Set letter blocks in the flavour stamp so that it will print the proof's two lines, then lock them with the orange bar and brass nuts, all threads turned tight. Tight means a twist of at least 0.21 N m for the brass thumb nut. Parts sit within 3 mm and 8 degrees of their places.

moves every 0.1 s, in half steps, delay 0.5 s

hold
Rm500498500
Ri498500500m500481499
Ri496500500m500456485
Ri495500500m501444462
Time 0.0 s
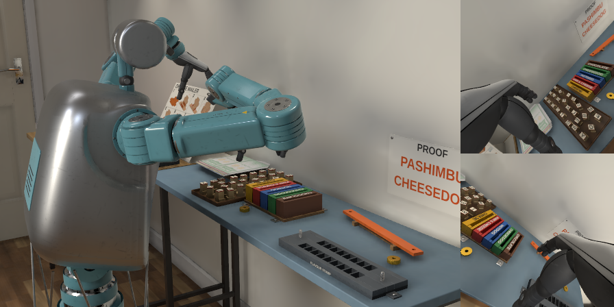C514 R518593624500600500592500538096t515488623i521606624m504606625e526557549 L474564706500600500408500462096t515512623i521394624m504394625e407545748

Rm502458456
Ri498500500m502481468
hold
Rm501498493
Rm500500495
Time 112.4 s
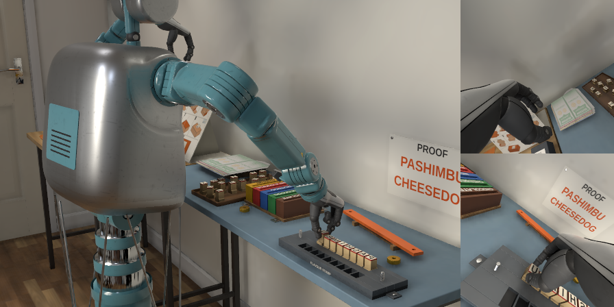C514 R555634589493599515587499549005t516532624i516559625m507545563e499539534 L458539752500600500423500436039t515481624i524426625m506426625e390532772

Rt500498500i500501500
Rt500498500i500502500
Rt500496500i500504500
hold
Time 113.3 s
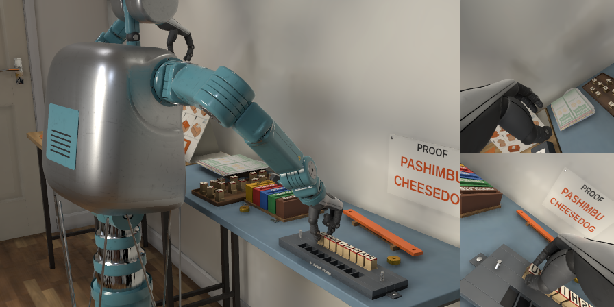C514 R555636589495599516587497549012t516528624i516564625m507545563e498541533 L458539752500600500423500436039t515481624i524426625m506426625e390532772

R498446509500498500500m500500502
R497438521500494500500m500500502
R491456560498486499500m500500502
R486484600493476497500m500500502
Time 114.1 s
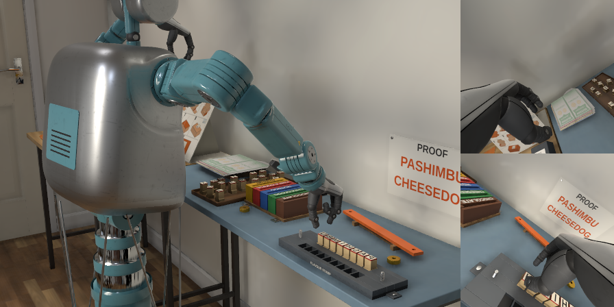C514 R555624592494599515586497551015t515526624i515567625m506543571e498532534 L458539752500600500423500436039t515481624i524426625m506426625e390532772

R480502634494466493500
R480500632494468493500
R480500632494468493500
R478500633494466493500e582522614
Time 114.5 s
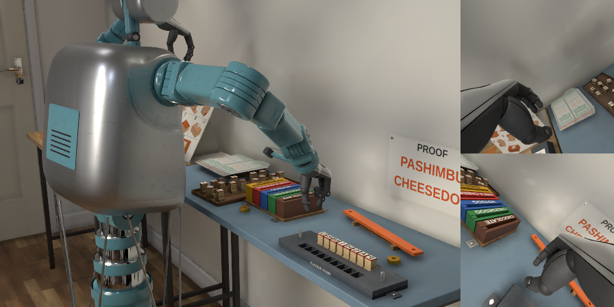C514 R551623618495600509573497569014t515526624i515567625m506543573e512542540 L458539752500600500423500436039t515481624i524426625m506426625e390532772

R480502632496466491500e571514621
R480500632496468491500
R478502633496468493500
R478500635498466490500
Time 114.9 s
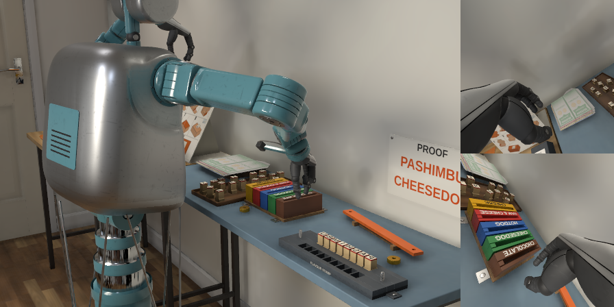C514 R547624646499600503554498584014t515526624i515567625m507543574e532550559 L458539752500600500423500436039t515481624i524426625m506426625e390532772

R478500635500466490500
R478500633500466490500e506496632
R477500631500468490500e496490632
R479502628500468490500
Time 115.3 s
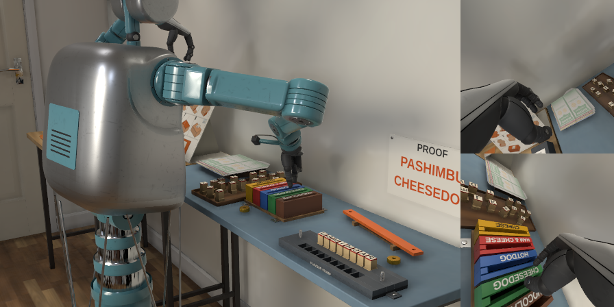C514 R542624673504600499532500595014t515526624i515567625m507543574e545553586 L458539752500600500423500436039t515481624i524426625m506426625e390532772

R481510620500470492500
R483518603501474494500
R488526564501484496500
R496530526501492498500
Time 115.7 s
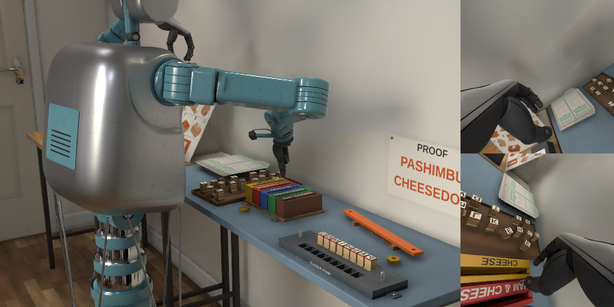C514 R538624701512599499508500600014t515526624i515567625m507543574e547552614 L458539752500600500423500436039t515481624i524426625m506426625e390532772

R501520504
R500508500
hold
hold
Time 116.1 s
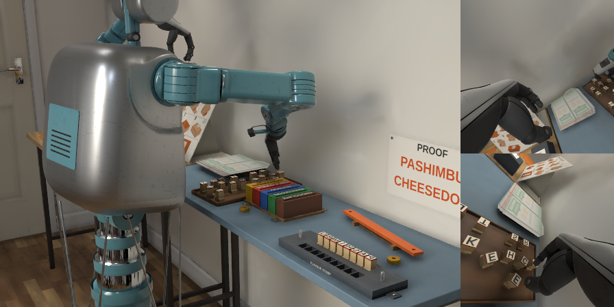C514 R534628725517599501488501599014t515526624i515567625m507543574e541554634 L458539752500600500423500436039t515481624i524426625m506426625e391532772

hold
hold
hold
R501500498
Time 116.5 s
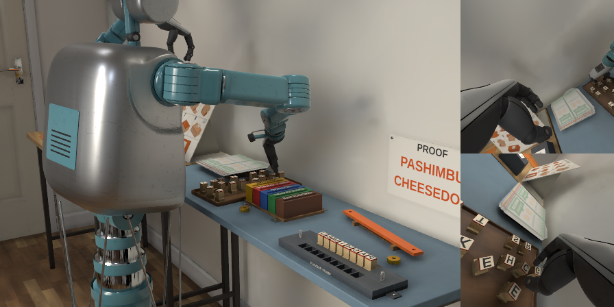C514 R534630726517598502486500599014t515526624i515567625m507543574e541556635 L458539752500600500423500436039t515481624i524426625m506426625e390532772

hold
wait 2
R495502505
R490506511
R490518509
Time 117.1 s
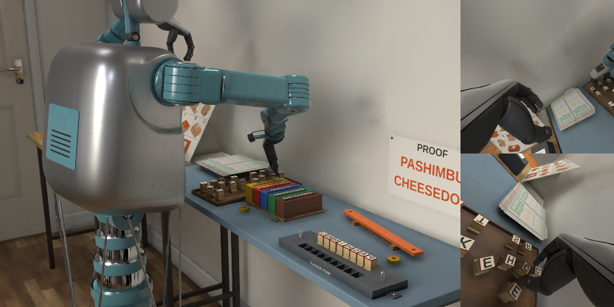C514 R534630726517598502487500599014t515526624i515567625m507543574e541556635 L458539752500600500423500436039t515481624i524426625m506426625e390532772

R495530505
R498530500
R500522500t500502500i500497500
R500510500t500504500i500495500
hold
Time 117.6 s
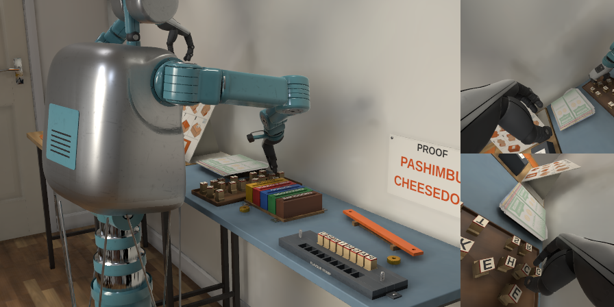C514 R533631727517598502487500599014t515526624i515567625m507543574e540557636 L458539752500600500423500436039t515481624i524426625m506426625e390532772

Rt500503500i501495500
Rt500503500i501495500
Ri501495500
Rt500499500i500499499
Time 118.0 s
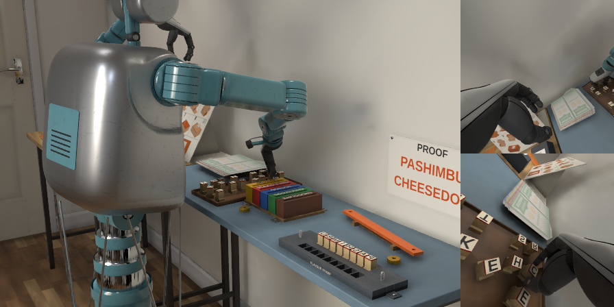C514 R533636727517598502487500599013t515527624i515566625m507543574e539560637 L458539752500600500423500436039t515481624i524426625m506426625e390532772

Rt501506499i501493498m500500499
Rt501513496i502487495m500500497
Rt502518494i503483494
R500498500m500500497
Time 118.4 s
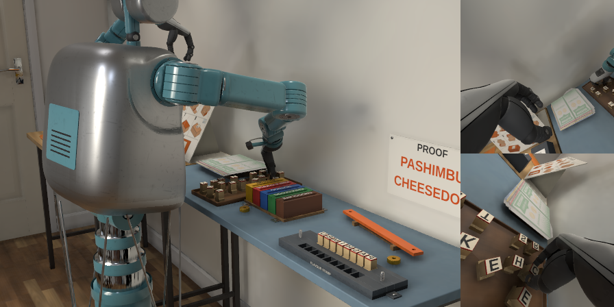C514 R533636727517598502487500599007t515530624i516561626m506543574e539560637 L458539752500600500423500436039t515481624i524426625m506426625e390532772

R500486500t502517495m500500497e502484501
R500470502i502483494m500500497
R500444500m500500497
R499426496500502500500m500500497
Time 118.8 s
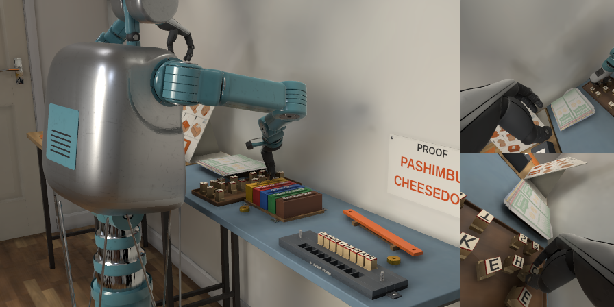C514 R533636727517598502487500599005t515531624i516559625m507543572e539560637 L458539752500600500423500436039t515481624i524426625m506426625e390532772

R504430483500512500500
R506450464498526500500i502483493m500500497
R513476425496550501500
R520492393498574500500e522500429
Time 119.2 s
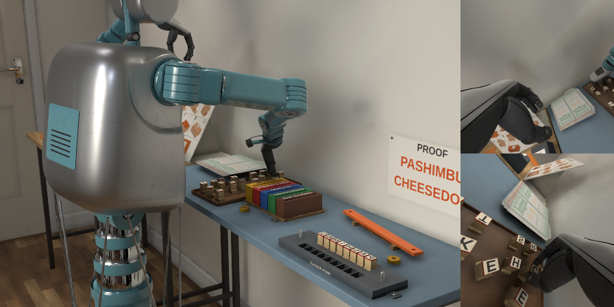C514 R533630727517598502487500599005t515532624i517559625m507544568e540556637 L458539752500600500423500436039t515481624i524426625m506426625e390532772

R524500375500586500500m500501498e520508426
R526500373500590500500e513510433
R525500371498590500500e509512440
R525500369496590501500e504510448
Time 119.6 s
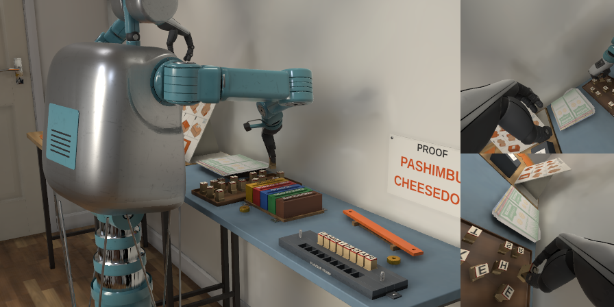C514 R534620722518598499500501600005t515532624i516559625m507544565e544550629 L458539752500600500423500436039t515481624i524426625m506426625e390532772

R527502368497590503500e502512446
R527502368497590503500e499510445
R526504366497590503500e497510443
R526502366497592503500e496508437
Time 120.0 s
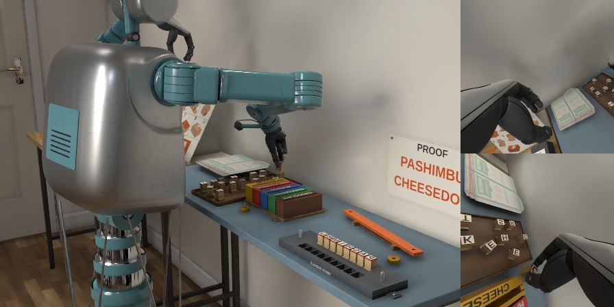C514 R539619696513599490557501582005t515531624i516558625m507545563e547552614 L458539752500600500423500436039t515481624i524426625m506426625e390532772

R526502366497592503500e492506430
R526502366497590503500e487502425
R524504365497590503500e481498420
R524502365499590502500e476492413
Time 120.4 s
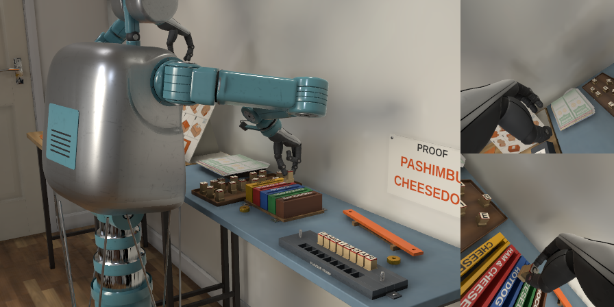C514 R544619665501599484597503523005t515531624i516558625m507545563e547554601 L458539752500600500423500436039t515481624i524426625m506426625e390532772

R526502365499590502500e469488413
R526502366500590502500e463482412
R524502367500590502500e458480415
R524500365500588502500e455474422
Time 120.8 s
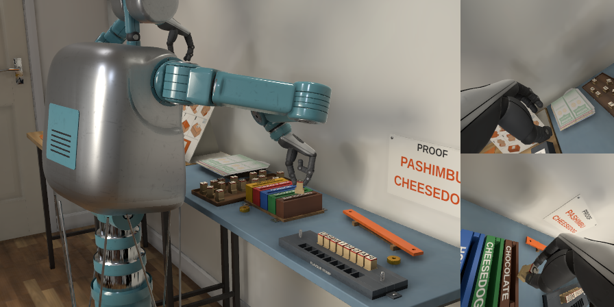C514 R549619641491599486594504467005t515531624i516558625m507545563e545554585 L458539752500600500423500436039t515481624i524426625m506426625e390532772

R524500365500588500500
R522500367500588500500
R522500367500588500500
R522500367500588500500
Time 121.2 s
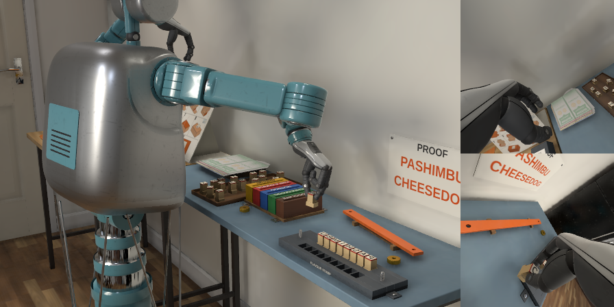C514 R555619610482598497548506412005t515531624i516558625m507545563e537551566 L458539752500600500423500436039t515481624i524426625m506426625e390532772

R522498367500588500500
R520500368500588498500
R519500372500584498500
R518502385500576498500
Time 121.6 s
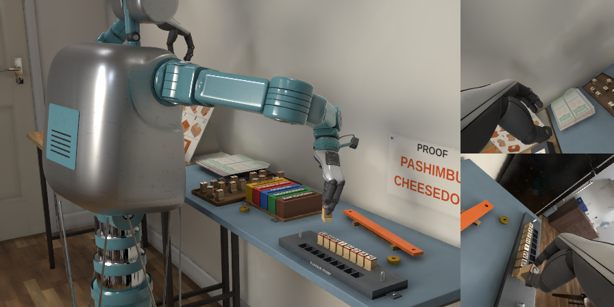C514 R560619582483598509485507401005t515531624i516558625m507545563e527546552 L458539752500600500423500436039t515481624i524426625m506426625e390532772

R514508421500554498500
R509520459500528498500
R503536485
R501544496
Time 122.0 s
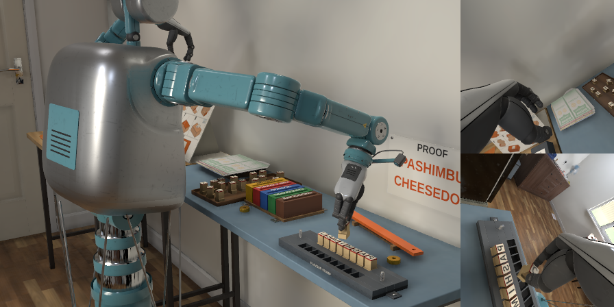C514 R564619555492598518429507430005t515531624i516558625m507545563e522544547 L458539752500600500423500436039t515481624i524426625m506426625e390532772

R500538500
R500526500
R500514500
R500504500
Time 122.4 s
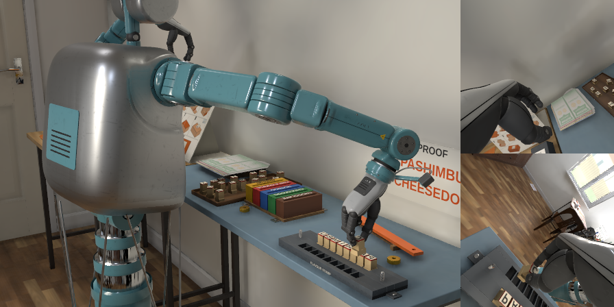C514 R567623544498598520413508451005t515531624i516558625m507545563e524546549 L458539752500600500423500436039t515481624i524426625m506426625e390532772

hold
hold
hold
R499508502500502500500
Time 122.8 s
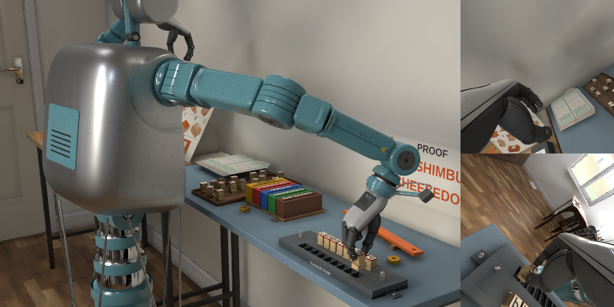C514 R566629544498598519414508450005t515531624i516558625m507545563e526547551 L458539752500600500423500436039t515481624i524426625m506426625e390532772

R497518503500504500500
R497518503500504500500
R498512500
R498506499
R495504497
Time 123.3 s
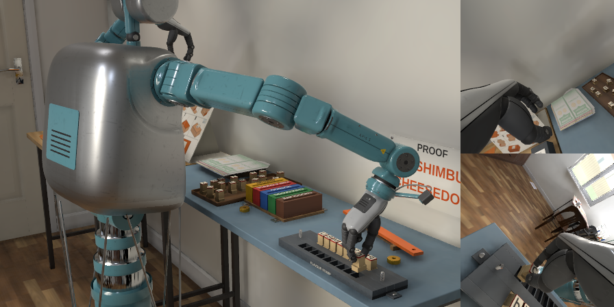C514 R566631544498598519413508451005t515531624i516558625m507545563e526547551 L458539752500600500423500436039t515481624i524426625m506426625e390532772

R500506500496500509500
R507508503492500516500
R507508504491500514500t502518494i503485494
hold
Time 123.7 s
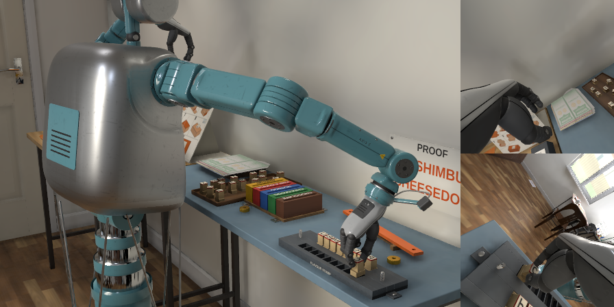C514 R566633544499598519413508452005t515531624i516558625m507545563e526548552 L458539752500600500423500436039t515481624i524426625m506426625e390532772

hold
hold
hold
R500504500499500502500
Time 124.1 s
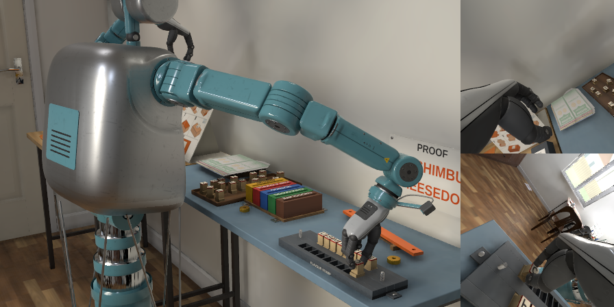C514 R566634544491598515412499452005t515531624i516558625m507545563e531552557 L458539752500600500423500436039t515481624i524426625m506426625e390532772

R502508501499500504500t501513496i501488496
R502508501t500504499i500496499
Rt500499500i500501500
R500500500498500500500
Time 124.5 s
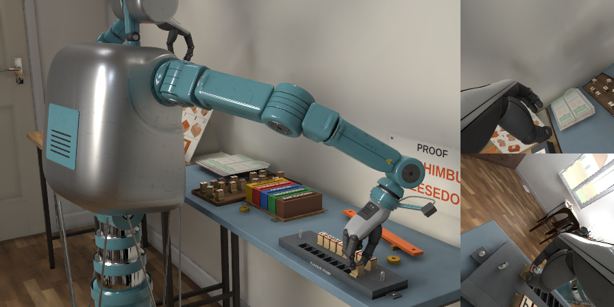C514 R566634544491598515412499452005t515532624i517559625m507545563e531552557 L458539752500600500423500436039t515481624i524426625m506426625e390532772

Rt500498500i500501500
R500500500t500498500i500502500
Rt500495500i500506500m500500502
Ri499506499m500498504
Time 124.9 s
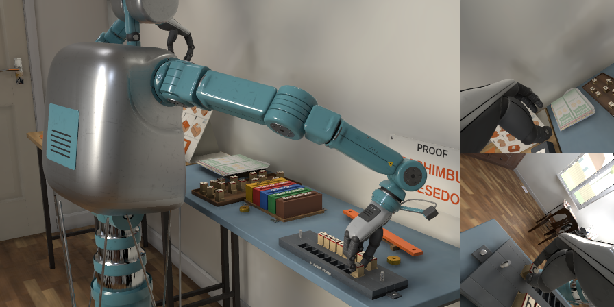C514 R567636544489598514412497452007t515531624i516560626m507545563e532554559 L458539752500600500423500436039t515481624i524426625m506426625e390532772

Rt500498500i499505500m500498507
Rm500499507
R500498500m500500506
R500482500m500500502
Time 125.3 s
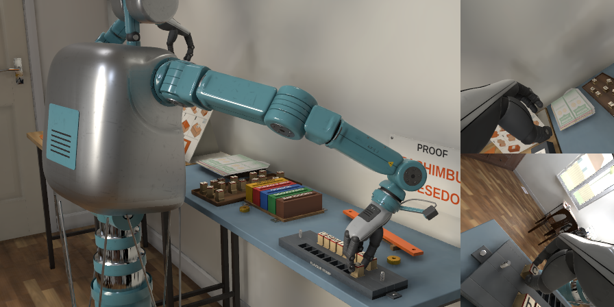C514 R566635544488598513412496452013t515527624i516564626m507544564e532554559 L458539752500600500423500436039t515481624i524426625m506426625e390532772

R500464502500498500500m500500502
R498446509500492500500m499501502
R495440522500482500500
R489458556502458500500
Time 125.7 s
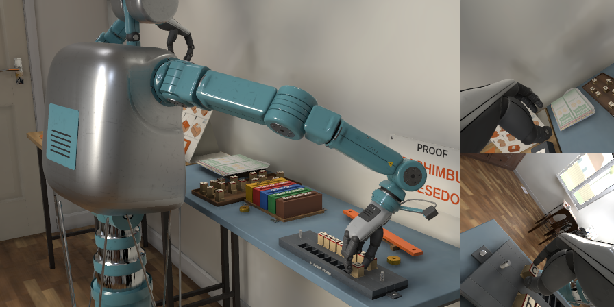C514 R566635544488598513412496452015t515526624i515568626m507543571e532554559 L458539752500600500423500436039t515481624i524426625m506426625e390532772

R482484589502434500500
R475498613500416500500
R472502628500406500500
R470502634500400502500
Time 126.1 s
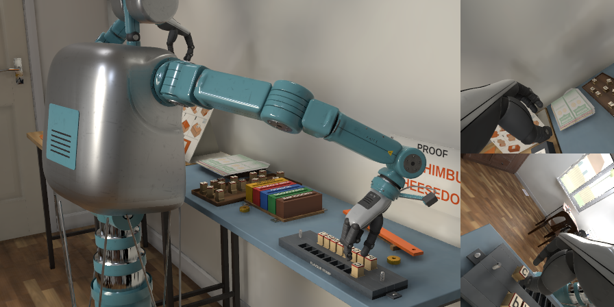C514 R566625546488598513416496447015t515526624i515568626m506543574e528549554 L458539752500600500423500436039t515481624i524426625m506426625e390532772

R470502636502398501500
R470502634502400501500e538512547
R468502635502400501500
R470500634502400501500
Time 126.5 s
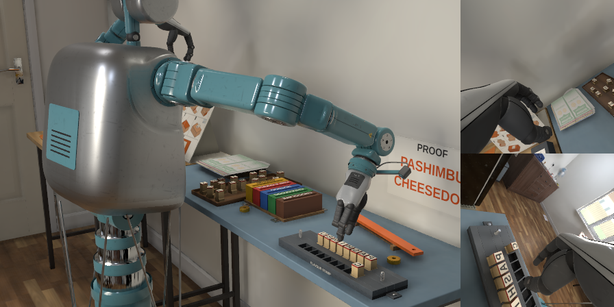C514 R561623568484599504457497410015t515526624i515568626m506543574e527547552 L458539752500600500423500436039t515481624i524426625m506426625e391532772

R467502633500400502500
R467502633500400502500
R467502633500400502500e534516576
R467502631502400501500e528510576
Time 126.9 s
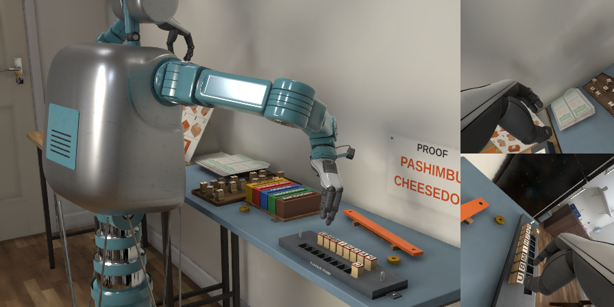C514 R555623595485599492529497404015t515526624i515568626m506543574e534549561 L458539752500600500423500436039t515481624i524426625m506426625e390532772

R467500631502400501500e523504573
R467502631500400502500e520502567
R469502631500400502500e515498562
R469502631500400502500e512492553
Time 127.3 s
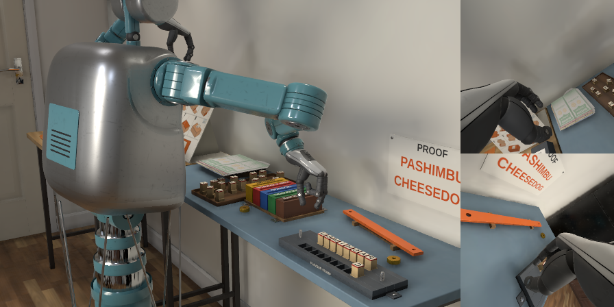C514 R548624623493598483586497449015t515526624i515568626m506543574e542554576 L458539752500600500423500436039t515481624i524426625m506426625e390532772

R470500628502400501500e509486545
R470500628502400501500e506482544
R470502628501400504500e505480546
R470502628501400504500e504478551
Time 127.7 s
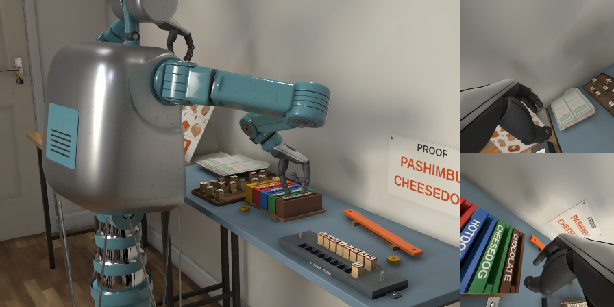C514 R542624651505598482598498519015t515526624i515568626m506544574e546555592 L458539752500600500423500436039t515481624i524426625m506426625e390532772

R473502630500398502500e502474561
R474502625500402502500e497464577
R475502621501406504500e488450597
R479500604501420504500
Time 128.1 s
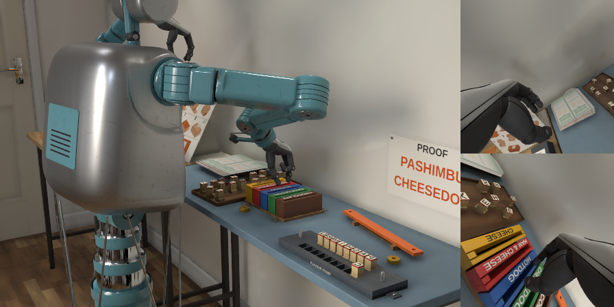C514 R535624681516598490553500585015t515526624i515568626m506544574e548552603 L458539752500600500423500436039t515481624i524426625m506426625e390532772

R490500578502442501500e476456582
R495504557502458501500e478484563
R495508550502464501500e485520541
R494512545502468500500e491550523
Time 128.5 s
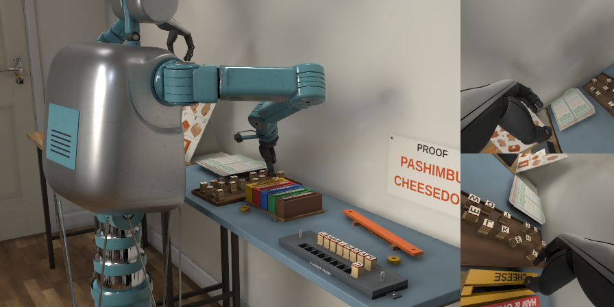C514 R528625707518598501485502599015t515526624i515568626m506544574e547544620 L458539752500600500423500436039t515481624i524426625m506426625e390532772

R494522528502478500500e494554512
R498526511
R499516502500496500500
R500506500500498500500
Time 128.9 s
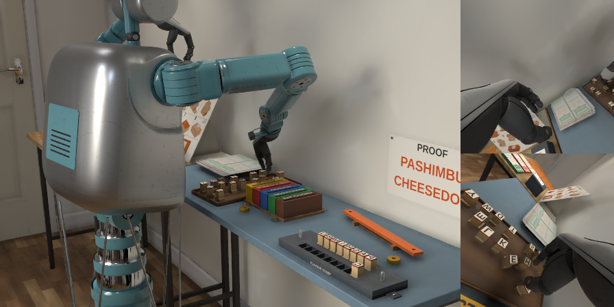C514 R526626719516598507455501589015t515526624i515568626m506544574e542540634 L458539752500600500423500436039t515481624i524426625m506426625e390532772

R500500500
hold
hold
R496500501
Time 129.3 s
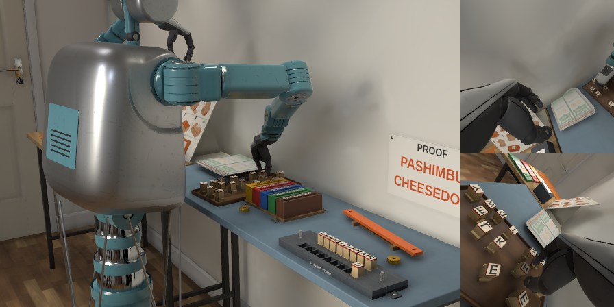C514 R526630722515598509449500586015t515526624i515568626m506544574e541548636 L458539752500600500423500436039t515481624i524426625m506426625e390532772

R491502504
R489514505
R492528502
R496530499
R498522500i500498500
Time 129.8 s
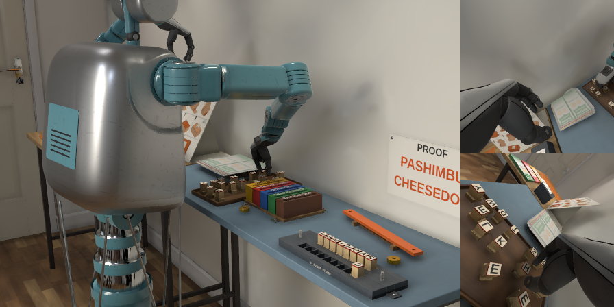C514 R525630722515598509449500586015t515526624i515568626m506544574e541548636 L458539752500600500423500436039t515481624i524426625m506426625e390532772

R500512502t500504501i500494500
R500506500
Rt500504500i500494500
Rt500506500i500494500
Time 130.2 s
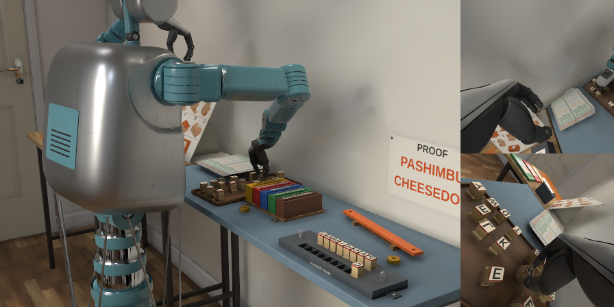C514 R524635722515598509449500586015t515526624i515568626m506544574e540551638 L458539752500600500423500436039t515481624i524426625m506426625e390532772

Rt500506500i500494500
Rt500501499i500497499
Rt501508497i502491497m500500499
Rt502515495i503485494m500500497
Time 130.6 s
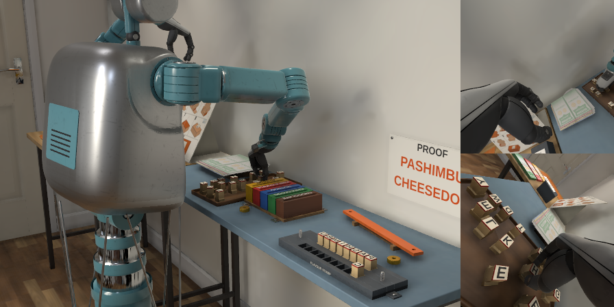C514 R524636723515598509449500586009t515529625i516563626m506544574e540552638 L458539752500600500423500436039t515481624i524426625m506426625e390532772

Rt502520494i503482493
Rt502519494m500500497
R500490500m500500497
R500474500m500500497
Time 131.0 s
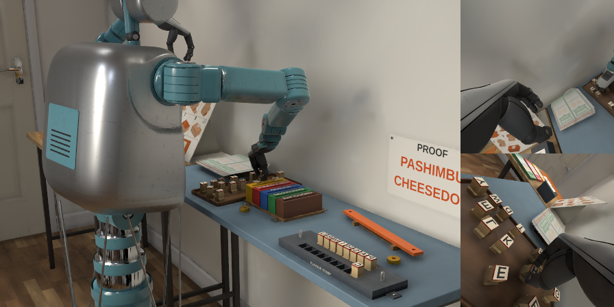C514 R524636722515598509449500586006t515531624i516559626m506544574e540552638 L458539752500600500423500436039t515481624i524426625m506426625e390532772

R500448500m500500497e507460494
R500426500e508444490
R503426485500512500500m500500497e508430484
R508446463498528500500e511432469
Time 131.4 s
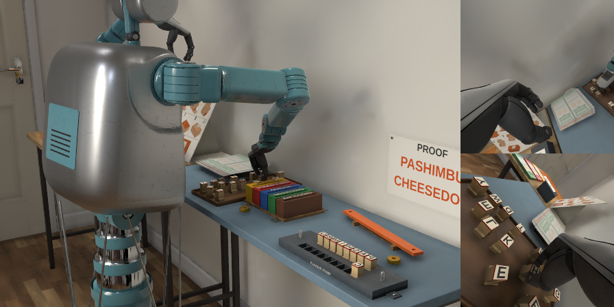C514 R524636722515598509449500586005t515532624i516559625m506544570e540552638 L458539752500600500423500436039t515481624i524426625m506426625e390532772

R510472444498542500500e519470448
R512492438498550500500m500500497e526522428
R516498437500554500500e525550422
R519500434500556500500
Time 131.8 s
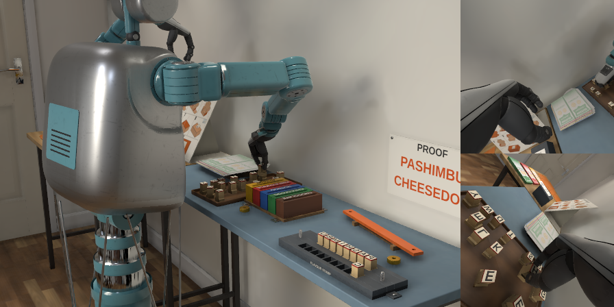C514 R524623722516598509451500587005t515532624i516559625m506544567e541541635 L458539752500600500423500436039t515481624i524426625m506426625e390532772

R521500413500572500500
R525500389498592500500
R532498373498604500500e502526432
R535500369498606500500e499518443
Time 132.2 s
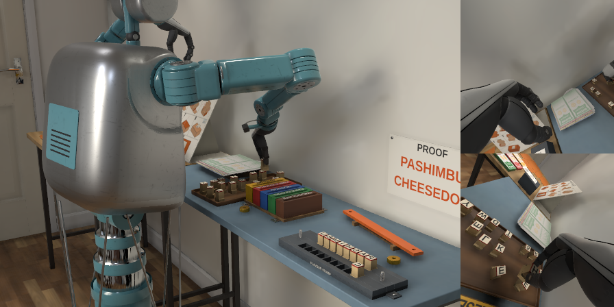C514 R527619707518598501487501599005t515532624i516559625m506544564e546542622 L458539752500600500423500436039t515481624i524426625m506426625e390532772

R533500369498606500500e498516449
R533502367496608501500e498510455
R534502365496608501500e495502454
R534502365496606501500e492504447
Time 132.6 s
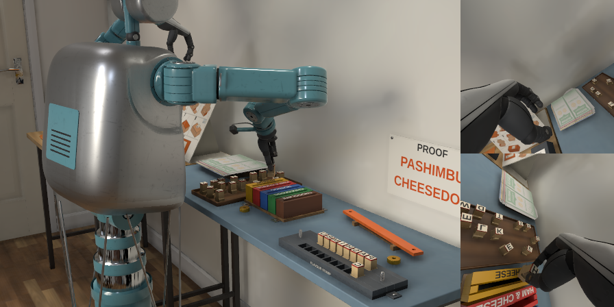C514 R533619683514599490550502586005t515532624i516559625m506544563e548549607 L458539752500600500423500436039t515481624i524426625m506426625e390532772

R534502363497606503500e487504435
R534502363497608503500e483500426
R534502363497608503500e476496415
R532502363499606502500
